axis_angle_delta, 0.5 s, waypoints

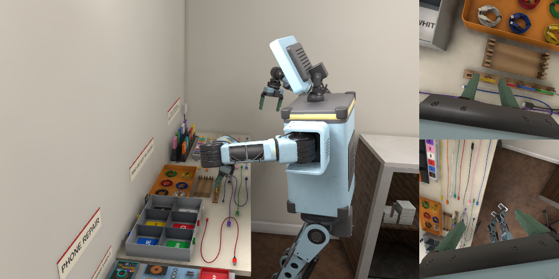R 346 -431 340, 9 15 -98, -63 -76 -17, 110. L 419 98 74, 35 13 -93, 35 -94 0, 42. Base. Camera -210 1465 872, 42 -84 -35, -89 -45 3

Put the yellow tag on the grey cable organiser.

right position: 0.0 0.0 0.0
left position: 0.0 0.0 -2.8; rotation: -0.43 -0.83 -0.36 0.1
base: 0.0 0.0 0.0
